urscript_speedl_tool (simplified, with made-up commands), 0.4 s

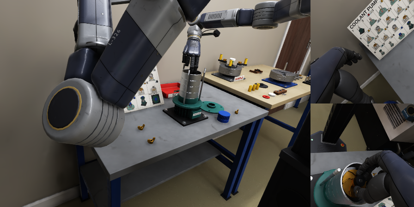R 196 253 907, -1 100 0, -16 0 -99, 22, tips 15 28 124, 24 64 126, 7 65 125, -10 40 66, -21 39 59. L -163 155 589, 0 100 0, 41 0 -91, 96, tips 15 12 123, 21 -106 124, 4 -106 125, -13 -107 122, -28 -104 102. Base. Camera 491, 4 43 90, 100 -8 0

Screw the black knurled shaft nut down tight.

right: speedl(in_tool([0.003, -0.002, 0.002, 0.01, 0.01, 1.44]), a=5)
right: rq_move(248)
right: set_thumb([0.009, 0.063, -0.025])
right: set_index([-0.005, -0.030, -0.012])
right: set_middle([-0.002, -0.027, -0.012])
right: set_ring([0.000, 0.000, -0.007])
right: set_little([0.001, 0.000, -0.006])
left: speedl(in_tool([-0.001, 0.000, 0.000, 0.00, 0.00, 0.00]), a=5)
left: rq_move(0)
left: set_thumb([0.000, 0.000, 0.000])
left: set_index([0.000, 0.000, 0.000])
left: set_middle([0.000, 0.000, 0.000])
left: set_ring([0.000, 0.000, 0.000])
left: set_little([0.000, 0.000, 0.000])
set_base([0.000, 0.000, 0.000])
